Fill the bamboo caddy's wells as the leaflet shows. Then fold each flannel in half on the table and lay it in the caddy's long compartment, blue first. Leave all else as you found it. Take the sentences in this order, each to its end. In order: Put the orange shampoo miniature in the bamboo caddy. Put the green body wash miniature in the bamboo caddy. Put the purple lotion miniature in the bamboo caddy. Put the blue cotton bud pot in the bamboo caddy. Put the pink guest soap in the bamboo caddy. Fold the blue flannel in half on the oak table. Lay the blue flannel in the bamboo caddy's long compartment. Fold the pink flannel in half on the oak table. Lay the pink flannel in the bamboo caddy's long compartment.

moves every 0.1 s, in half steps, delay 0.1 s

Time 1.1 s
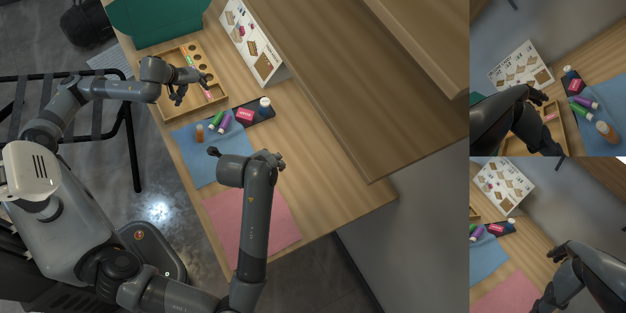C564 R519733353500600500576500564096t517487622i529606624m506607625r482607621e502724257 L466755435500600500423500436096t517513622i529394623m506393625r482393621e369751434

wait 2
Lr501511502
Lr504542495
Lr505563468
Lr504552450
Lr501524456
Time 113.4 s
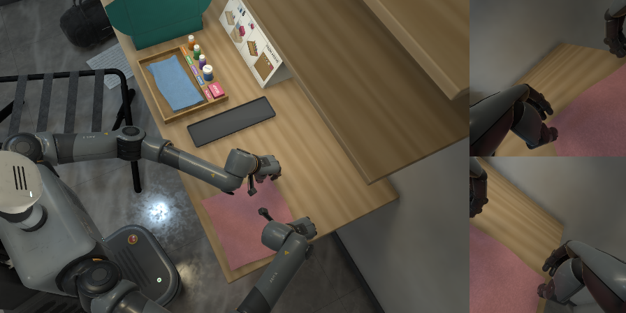C564 R554788324500600500591500542025t517526624i525567625m506568624r487540567e488714241 L532788371500600500409500458024t517474623i525433625m506433624r487460567e422750383

R497536507 L498536499500498500500
R499528502 L498528499
R500516500 L500514500
hold
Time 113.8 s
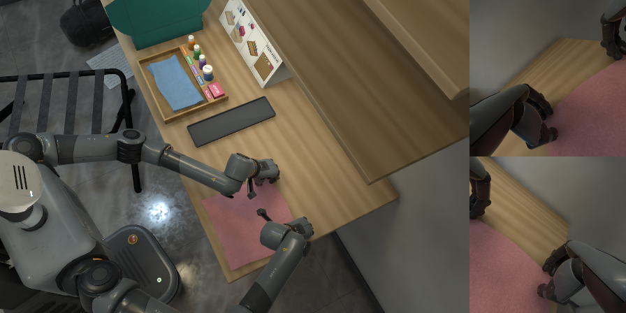C564 R553795326501600500591499542025t517526624i525567625m506567624r487540567e489716243 L532794371500600500409500457024t517473623i525433625m506433624r487460567e422752382

R500508500 Lm500499501
Rm500499500
Rt500503500i500497500m500498500 Lt500498500i500503500m500502501
Rt500505500i499494500m500496500 L500508500t500496500i500505500m500505500
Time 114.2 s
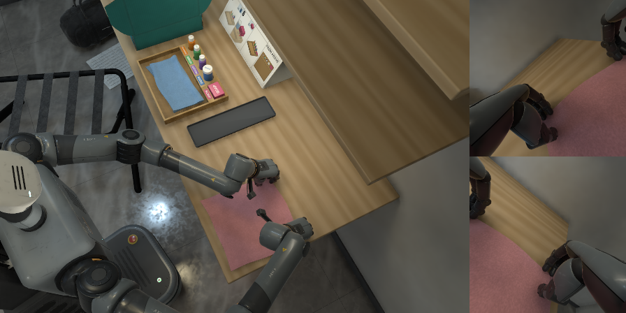C564 R553795326501600500591499542024t517527623i525567625m506567624r487540567e489716243 L532794371501600500409501457024t517473623i525433625m506433624r487460567e422752382

R500506500m500496500
Rt500505500i499494500m500496501 Lt500496500i499506500m500505500
Rt500505500i499494500m500496501 Lt500496500i499506500m500505500
R503506499t500505500i499494500m500495500 Lt500496500i499506500m500505500
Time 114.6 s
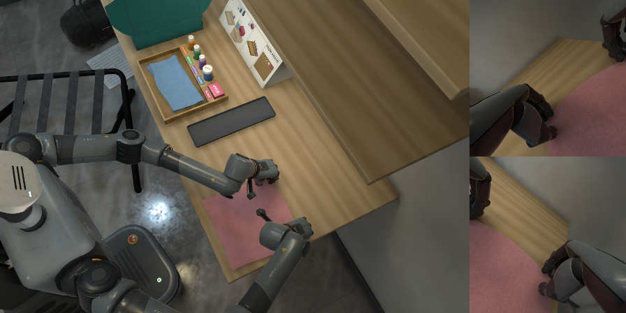C564 R553794326501600500591499542015t516531624i525561625m506563625r487540567e489716243 L532794371501600500409501458015t516470624i525438625m506439625r487460567e422752382

Rt500505500i499493500m500494500 Lt500495500i499506500m500505500
Rt500506500i499493500m500494500 Lt500495500i499507499m500505500
Rt501507500i499492499m500494500 Lt500495500i499507499m500505500
Rt501507499i499492498m500494499 Lt500495500i499507499m500505500
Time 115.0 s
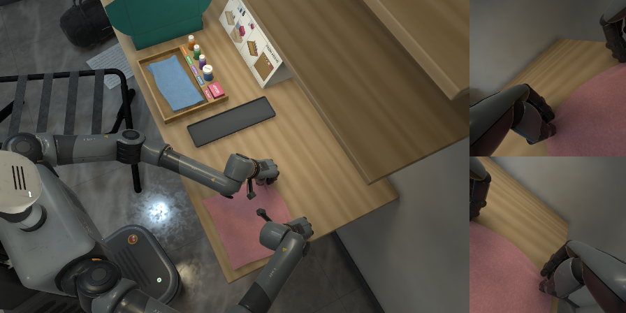C564 R553794326501600500591499542005t516534624i524555626m506556625r487540567e489716243 L532794371501600500409501458004t516466624i524445625m506445624r487460567e422752382

Rt501503499m500494499 Lt501494499m500505500
Ri500496499m500494500 L501508503t501493500i499506499m500505500
Rt501507498i500496499m500498499 Lt501492498i500504499m500502499
Rt502515496i499492497m500496497r500500498 Lt502484495i499509497m500506496r500500497
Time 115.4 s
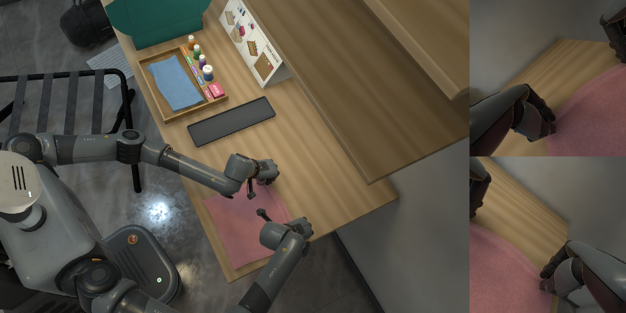C564 R553794326501600500591499542000t516534624i524552625m506550625r487540567e489716243 L532794371500600500409500458000t516465625i524448625m506449626r487460567e422752382

Rt503522493i499489496m500494495r500500497 Lt503476491i499513495m500511494
Rt503523491i499487495m500492495 Lt503475490i499514494r500500497
Rr500500497 Lr500500497
R501504498r500500497 L499504502i499513495r500500497e499496508
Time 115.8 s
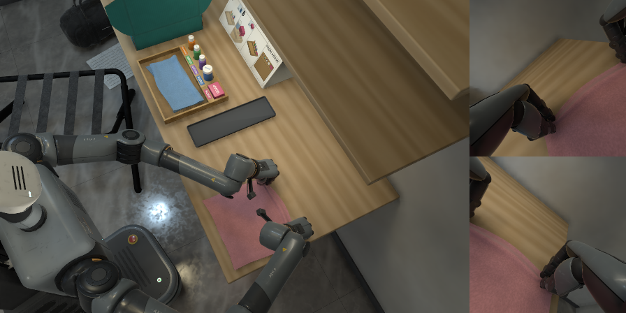C564 R553794326501600500591499542000t516538624i524551625m506551624r487540564e489716243 L532794371500600500409500458000t516464624i524449625m506450625r487460564e422752382

R493488495t503522492r500500497 L492486499r500500497
R484466492r500500497 L484466496r500500497
R472444485r500500497 L471444491
R460432480m500492496 L461432485t503475491r500499497
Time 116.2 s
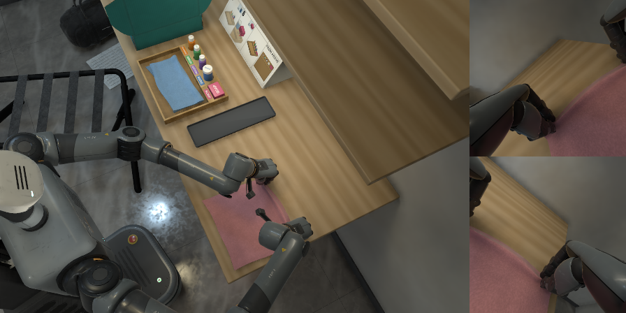C564 R551790325500600500591500542000t516539624i524551625m506551624r487540560e486713239 L530790370500600500410500457000t516464624i524449625m506451625r487460560e420751387

R447432475499500502500i499487495r500501498 L448432480
R436442471498500506500 L437442473500500500500e481496542
R429460466496500511500r500501499 L429460468r500499499e476492551
R424480464492498514500r500501499 L421478465e476488551
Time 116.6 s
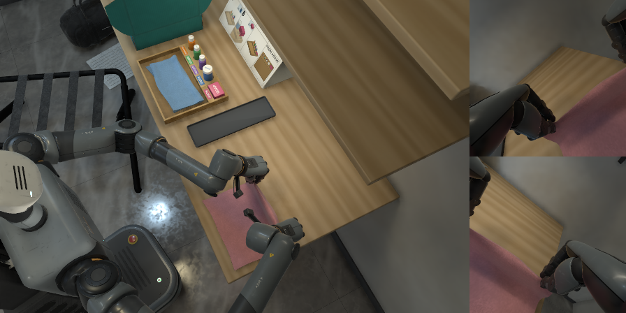C564 R539776319498600500591502542000t516539624i524551625m506551624r487541558e478706229 L518776364501600500409501458000t516464625i524449625m506450625r487459557e416751396

R422502463492498516500r500501499 L419500464r500499499e473502541
R425520467491500518500r500501499 L423518466r500499499e471522525
R433534468494500521500r500501499 L431534469e471534514
R443542471496500520500 L442542473e472534511
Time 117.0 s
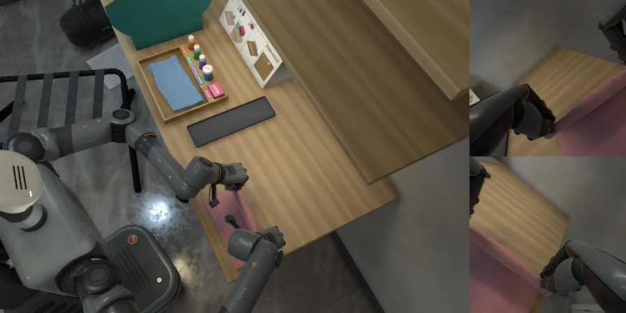C564 R522778311487599494590515542000t516539624i524551625m506550624r486542557e472703224 L500777356501600500409501458000t516464625i524449625m506450625r486457556e410755402

R451548477499500519500m500491496 L450546479e476530508
R460548480504500519500 L458546481
R468542483504498517500t503522491 L465544484
R476536484505498515500i499487495 L474536490
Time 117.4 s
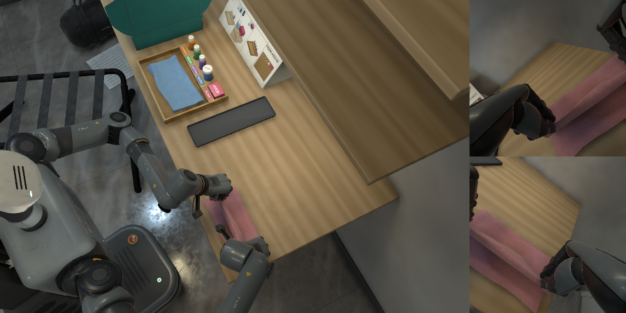C564 R511789306472596495586528543000t516538624i524551625m506550624r486543556e469703222 L489788351500600500409500458000t516464625i524449625m506450625r486457556e404761403

R487522490503500510500m500492495 L485520494500500500500
hold
hold
hold
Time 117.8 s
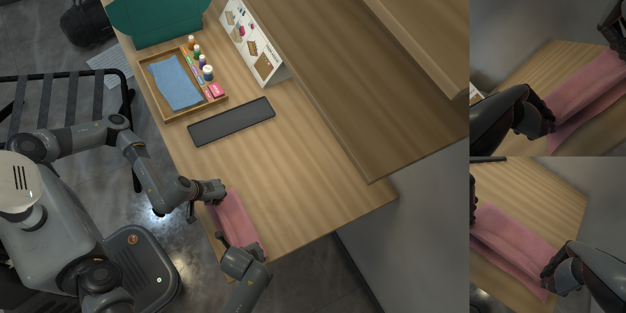C564 R509791305468595496585531543000t516538624i524550625m506550624r486543556e469704221 L487791350500600500409500458000t516464625i524449625m506450625r486457556e403763404

R502498501t503519493i499490496m500494496r500500501 L502500501t503478492i499510496m500507496r500500501
R504494501t502506497i500502500m500505499r500499504 L504498501t502492497i500498500m500496499r500501505
R506494502t501490499i501514501m500517500r500497507 L505498504t501508499i501485501m500487499r500503507
R506494502t501484500i502519501r500499506 L505498504t500514499i502482500m500481500r500501505
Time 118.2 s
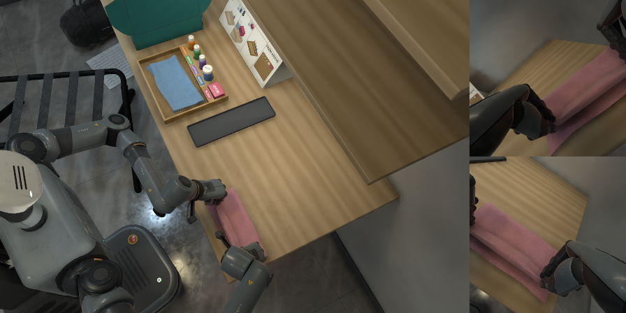C564 R510791305468595496585531543000t516538624i524551625m506552623r487542559e469704222 L488791351500600500409500458000t516464624i524448625m506448624r487458559e403763403

R506492502t500482500i502520498m500517501r500500506 L506498502t500516499i502482499m500482500r500500506
R505492504t500490500i501512498m500508500r500500504 L506498502t500509500i501488499m500489501r500500504
R503496503t500497500i500504499m500504500r500499503 L504502501i500495499m500496500
R500498500 L500504500
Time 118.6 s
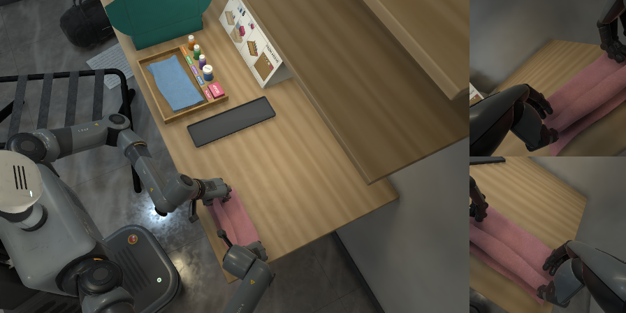C564 R511789305468595496585531543033t517522623i526572624m506571624r487541566e470704222 L489790351500600500409500458033t517478623i526428625m506429624r487459566e404762403

R488500493502498505500 L486504492t500499500i500501500r500500501
R475500488505498510500 L473502487
R468500483505498515500 L465502484
R468494483505498515500 L467496485
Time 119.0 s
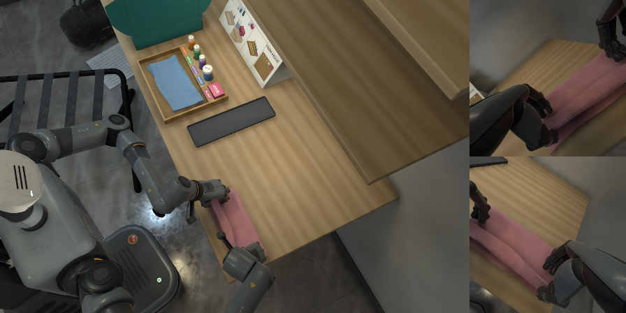C564 R507789304463593497583534545033t517522624i526571624m506571624r487540567e467702220 L485791350500600500409500458032t517478624i526429625m506429624r487459567e402764404

R478474489505500510500 L478476489
R494458498503500503500 L494458498e512482502
R520470510501500487500 L522468511
R543494521500502472500 L545488522
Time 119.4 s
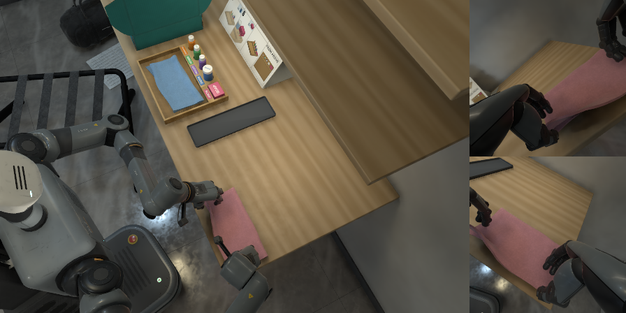C564 R504783302459591500581536546033t517522624i526571624m506571624r487540567e463700218 L482785348500600500409500458032t517477624i526429625m506429624r487459567e403762404

R554506527499504463500 L558500527
R554510527499504463500 L560504528
R550510526499504463500 L556504526
R546514524499504465500 L553506525
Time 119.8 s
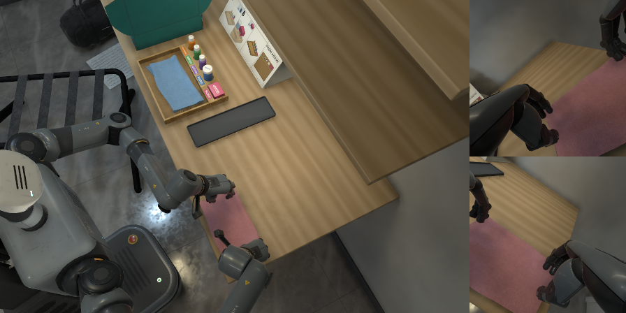C564 R516785308484599500589515544033t517522624i526571624m506571624r487540567e468702221 L495785354499600500409500458032t517477624i526429625m506429624r487459567e407759402

R534528517499502474500 L537522516
R520542510499502485500 L522540511
R507544503 L509544504
R502536501 L502536501e495506502
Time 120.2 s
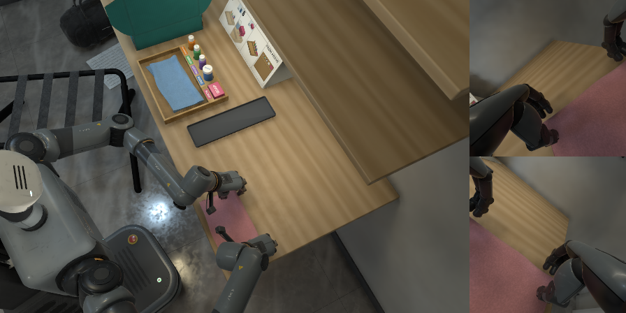C564 R523792311499600500591501542033t517522624i526571624m506571624r487540567e474706225 L502791357500600500409499458032t517477624i526429625m506429624r487459567e408760400

R500520500 L498520499e497502503
R498508499t500501500 L497506501
Lt500501500
hold
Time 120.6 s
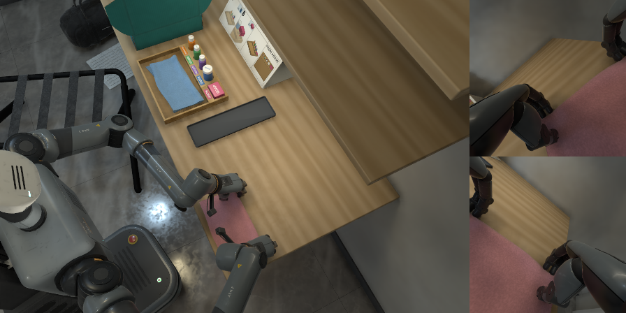C564 R523794311500600500591500542033t516522623i526571624m506571624r487540567e474707225 L502794357500600500409500458031t517476623i526429625m506429624r487459567e408760401

Rt501503500i500498500m500498500 Lt500499500i500503500m500502500
Rt501505500i500496500m500496500 Lt500497500i500505500m500504500
R501506498 L502506501i499505500m500504500
Ri500496500m500496500 Lt500497500i499505500m500504500
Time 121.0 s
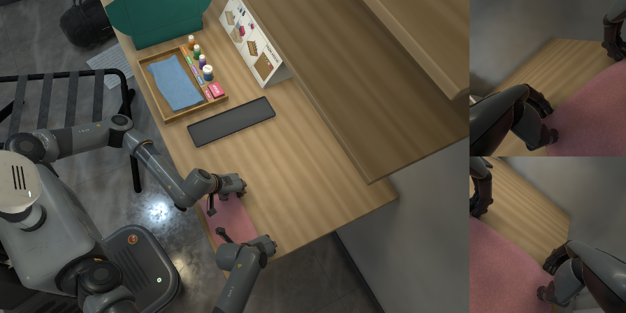C564 R523794311499600500591501542029t516523623i525569624m506568624r487540567e474707225 L502794357500600500409500458027t517476623i525432625m506431624r487459567e408760401

Rt500505500i500496500m500496500 Lt500496500i499506500m500505500
Ri500496500m500496500 Li499506500
Rt500501500i500496500m500496500 Lt500495500i499506500m500505500
Ri500496500m500496500 Lt500495500i499507499m500505500
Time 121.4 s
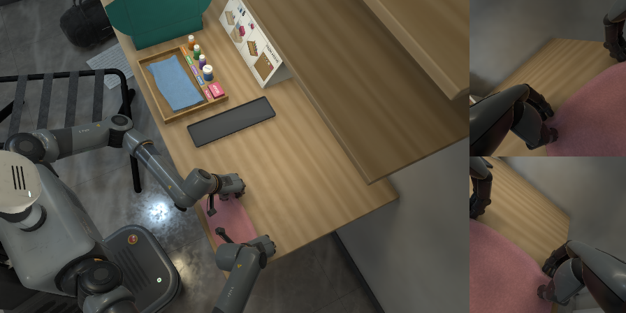C564 R523794311499600500591500542023t516525624i525564625m506564624r487540567e474707225 L502794357500600500409500458021t517475624i525438625m506436624r487459567e408760401

Ri500495500m500496500 Lt500494500i499507499m500505500
Ri500495500m500495500 Lt500499500i499507500m500505500
Ri500495500m500495500 Li499506500m500505500
Ri499495500m500495500 Li499508499m500505500
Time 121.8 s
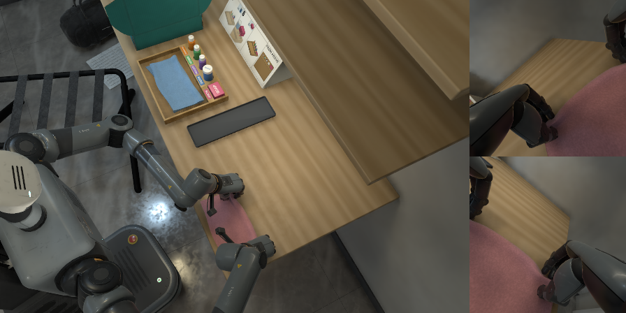C564 R523794311500600500591500542019t516524624i525559625m506559624r487540567e474707225 L502794357500600500409500458015t516474624i524444626m506441625r487459567e408760401

Ri499494500m500495500 Li499508498m500506499
Ri499494500m500495500 Lm500506499
Ri499493499m500495500 Li500503499m500506499
Rt501501500i499493499m500494500 L498510499m500505500
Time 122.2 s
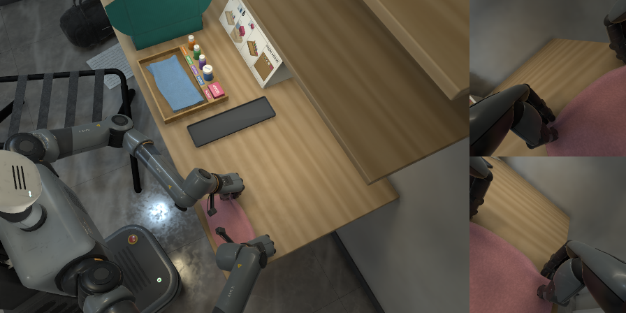C564 R523794311500600500591500542013t516524624i524553625m506553625r487540567e474707225 L502794357501600500409500458011t516475624i524449625m506448625r487459567e408760401

Rt501504500i500496499m500498499 Lm500505500
Rt501512498i500494498m500496497r500500499 Lt501488497i500505498m500502498r500500499
Rt502520496i499491497m500493496r500500497 Lt502480495i499509496m500505496r500500497
Rt503525493i499490496m500490495 Lt502475493i499512496m500508495
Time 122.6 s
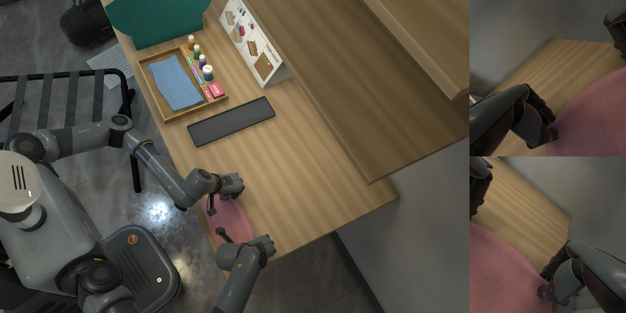C564 R523794311500600500591500542007t516526624i524548624m506550624r487540566e474707225 L502794357501600500409500458007t517473624i524450625m506450624r487459566e408760401

Ri499490496r500500497 Lr500500497
Rm500491496r500500497 Lr500500497
Rt502522494r500500497 Lt502480494i499511496r500500497
R501500498i499490495m500490495r500500497 L499500502i499511495r500500497
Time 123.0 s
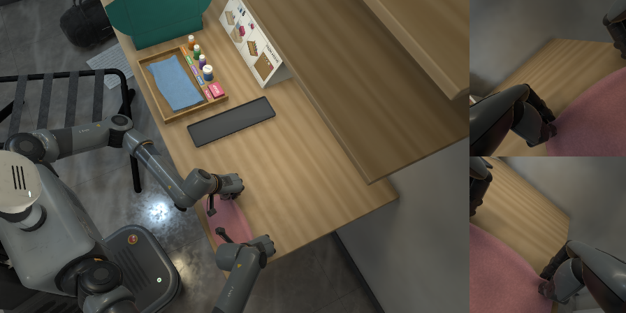C564 R523794311500600500591500542003t516529623i524548624m506548624r487540562e474707225 L502794357500600500409500458001t517469623i524451624m506451624r487459562e408760401

R499482497499500504500t503523493m500490495r500500497 L497482501t502479493i499512495m500509495r500500497
R497460497497500507500i499489495 L496460499t502478493
R495440496495500509500t502522493r500501498 L493438497m500508496r500499497
R495436496495500509500r500501498 L490434498
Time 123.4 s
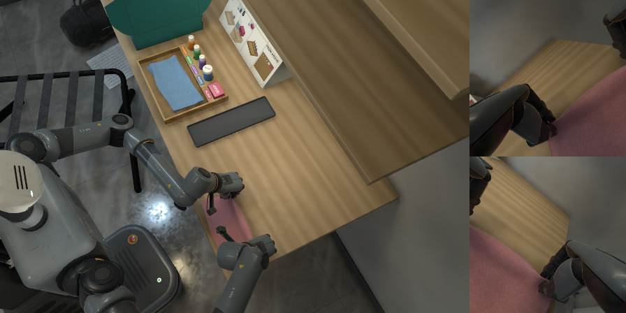C564 R522788311496600498591504542003t517530624i524549624m506548624r487540559e472704224 L501788357500600500409500458000t517469624i524452624m506452623r487459559e409758401

R494444498496500509500 L492444499m500508496
R496462499497500507500r500501499 L496460500r500499499
R500482500
Rr500502499 L500496500
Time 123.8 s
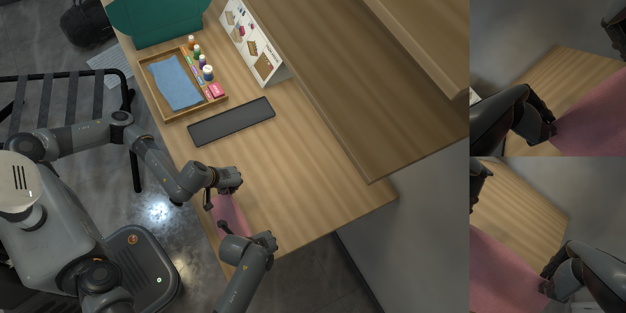C564 R521778310491599496590510542002t517530624i524549624m506548624r487542557e470703223 L500778357500600500409500458000t517469624i524452624m506453624r487458557e410755402

R500500500 L500500500
L500500500500502500500
hold
hold
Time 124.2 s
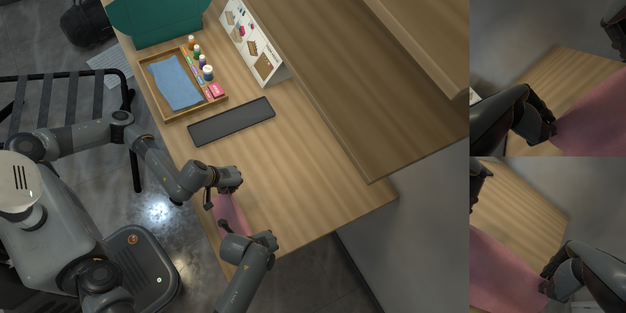C564 R521778310491599495590510542002t517530624i524549624m506548624r486543556e470703223 L500778356500600500409500458000t517469624i524452624m506453624r486458557e410755402

R493478497499500504500 L492478499e504486506
R486452492498500506500 L483452493
R480426490497500507500 L476426491
R472412495496500509500 L468412494
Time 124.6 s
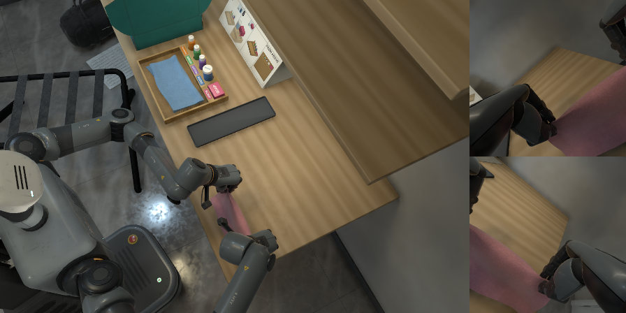C564 R519771309488599494590513541002t517530624i524549624m506548624r486543556e467701221 L498771356500600500409500458000t517469624i524452624m506453624r486458557e411751403

R461416517496500511500 L459414516499498502500
R453430544496498509500 L453430544e480468541
R450456573496498505500 L450456573e456470564
R450482590e566510558 L449482592e438490566
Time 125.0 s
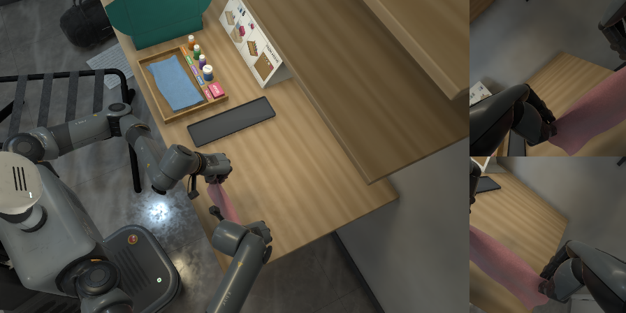C564 R509754317482598492589520542002t517530624i524548624m506548624r486543556e471701224 L487753363500600500409500458000t517469624i524452624m506453624r486458557e407745411

R451494599500500500500e568508569 L451496599t502478493e427508560
R452496597501500496500e563506576 L453498600
R450498594503500493500e558506583 L452498597m500508496
R448496596506500490500e551506589 L450498596
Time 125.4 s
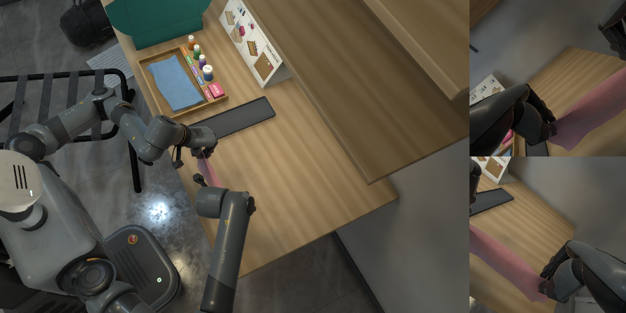C564 R500753335484598492589518542002t517530624i524548624m506548624r486543556e485702241 L478752382500600500409500458000t517469624i524452624m506453624r486458557e390748422

R448498596506500490500e543502594 L450498596500500500500
R450498596504500489500 L449498598
R450496594504500489500 L451498599
R449498594506498490500 L449498598
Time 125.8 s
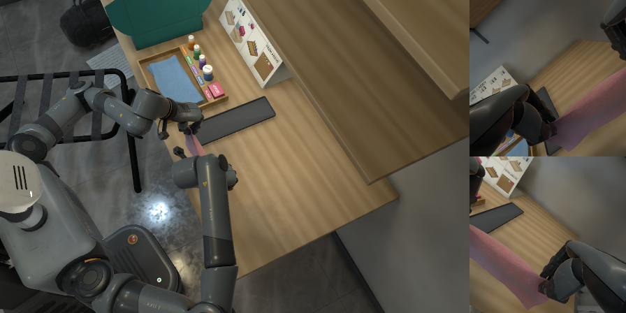C564 R487752359493600496590508542002t517530624i524549624m506548624r486543556e493702264 L465752405500600500409500458000t517469624i524452624m506453624r486458557e372750429

R449498592508498490500 L450498596500498500500
R450498594507500492500 L450498596
R450498594508500497500 L449498598
R452498595511500500500 L449498598
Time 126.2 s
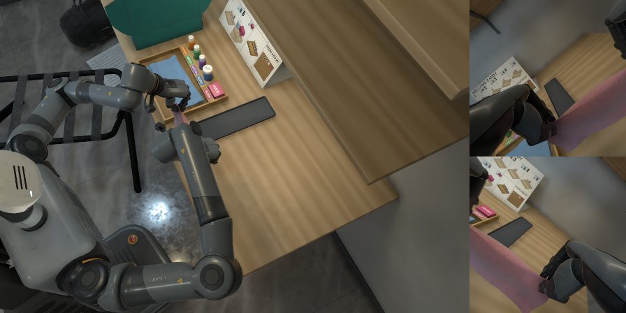C564 R476752380498600501590501543002t517530624i524549624m506548624r486543556e493702287 L454751426500600500410500457000t517469624i524452624m506453624r486458557e355750430

R453498593512500502500 L450498596
R454498591511500504500 L450498594
R453498593513498505500 L450498596e460502493
R456498592513498505500 L448498596e468502494
